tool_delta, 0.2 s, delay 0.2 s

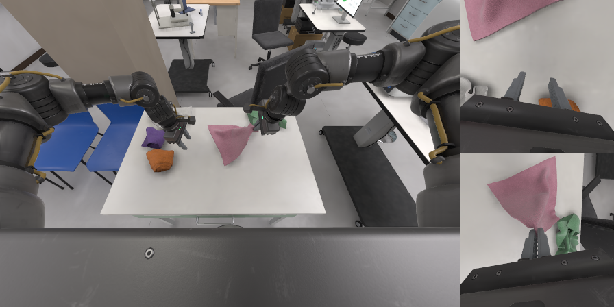R 107 462 417, -21 90 38, -13 -41 90, 4. L -200 563 416, 19 98 6, -18 10 -98, 47. Base. Camera 1443, 0 85 53, 100 0 0

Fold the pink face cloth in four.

R481508461493499504496 L500500500 B500500500
